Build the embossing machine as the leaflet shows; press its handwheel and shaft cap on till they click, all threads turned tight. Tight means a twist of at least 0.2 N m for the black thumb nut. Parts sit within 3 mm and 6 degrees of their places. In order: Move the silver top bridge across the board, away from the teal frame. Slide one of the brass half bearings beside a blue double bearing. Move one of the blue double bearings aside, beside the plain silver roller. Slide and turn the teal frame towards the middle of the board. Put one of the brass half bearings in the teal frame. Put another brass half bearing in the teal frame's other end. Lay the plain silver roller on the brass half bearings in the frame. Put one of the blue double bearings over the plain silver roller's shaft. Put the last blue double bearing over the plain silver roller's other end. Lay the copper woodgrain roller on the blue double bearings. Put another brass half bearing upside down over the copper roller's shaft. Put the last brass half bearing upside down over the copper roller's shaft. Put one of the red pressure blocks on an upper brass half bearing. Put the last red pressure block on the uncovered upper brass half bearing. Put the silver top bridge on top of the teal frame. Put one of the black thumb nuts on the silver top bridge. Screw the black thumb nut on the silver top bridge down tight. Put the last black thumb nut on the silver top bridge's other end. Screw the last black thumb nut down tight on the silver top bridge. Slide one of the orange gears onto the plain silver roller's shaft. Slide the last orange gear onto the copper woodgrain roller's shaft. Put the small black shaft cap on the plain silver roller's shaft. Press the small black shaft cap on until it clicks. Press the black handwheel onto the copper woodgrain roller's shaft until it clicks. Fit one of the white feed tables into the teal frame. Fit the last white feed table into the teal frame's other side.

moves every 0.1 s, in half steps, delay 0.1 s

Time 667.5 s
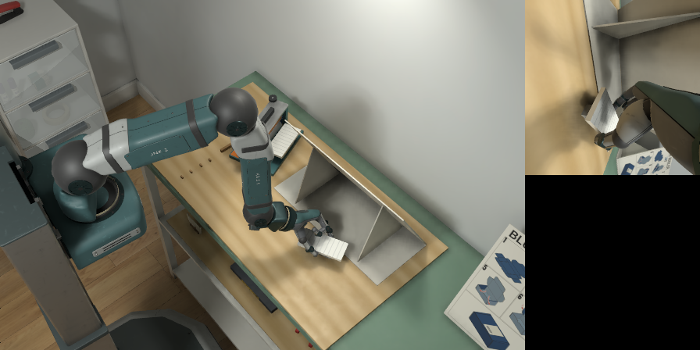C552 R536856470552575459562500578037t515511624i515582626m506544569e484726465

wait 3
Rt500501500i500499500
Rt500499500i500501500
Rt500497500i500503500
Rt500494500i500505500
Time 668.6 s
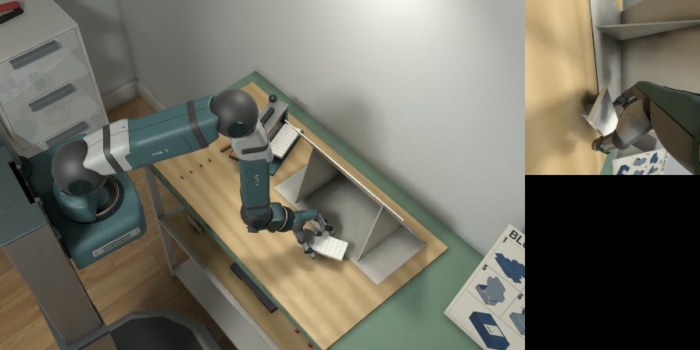C552 R536856470554573458561500579051t515502625i515592626m506543571e485727466

hold
hold
R500488500
R500478500
R500472500
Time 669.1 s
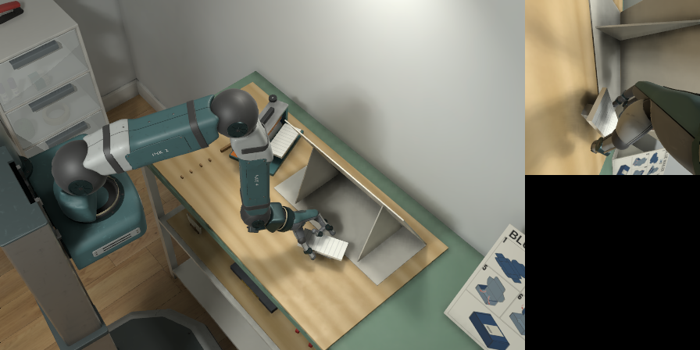C552 R536855470554573458561500579053t515501624i515593626m506543574e484726466

R500474500
R500484500
R500494500
hold
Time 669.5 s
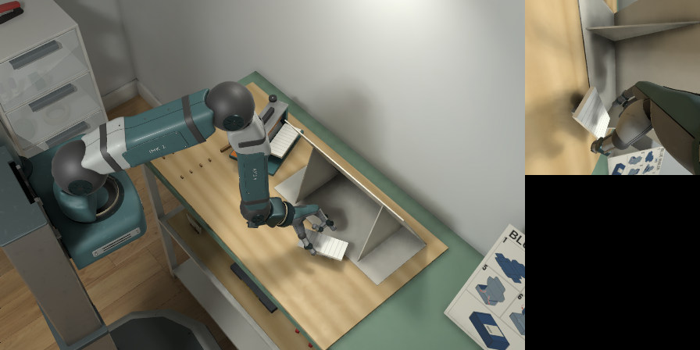C552 R536850470554573458561500579053t515501624i515593626m506543574e483721465

hold
Rt500499500i500502499m500500501
Rt500490499i501512496m499504512
Rt498478494i503525490m498525534
Rt499471487i505527487m498565538
